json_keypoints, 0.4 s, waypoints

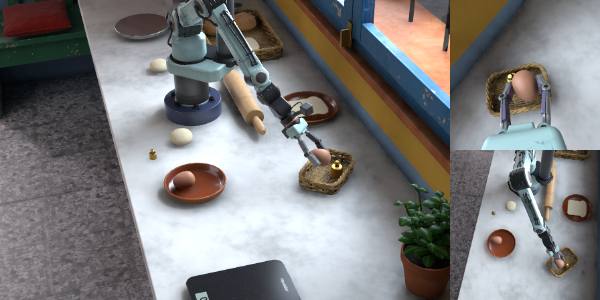R 155 478 80, 0 71 -71, 100 -1 0, 42. Camera 1598 1101 1137, -71 -44 -55, -51 86 -4
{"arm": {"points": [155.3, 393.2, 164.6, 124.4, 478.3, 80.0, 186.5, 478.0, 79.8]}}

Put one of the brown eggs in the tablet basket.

{"arm": {"points": [154.9, 393.5, 123.1, 125.9, 478.6, 38.5, 184.2, 478.3, 38.3]}}
